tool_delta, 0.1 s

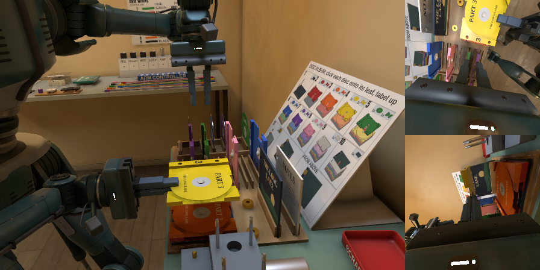R -71 308 494, 100 -1 7, 1 100 1, 0. L -13 180 626, 1 99 -14, -100 0 -6, 18. Base. Camera 421, -2 39 92, 100 5 0

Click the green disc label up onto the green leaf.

R494501500500501500501 L451468501501496500500 B500500500
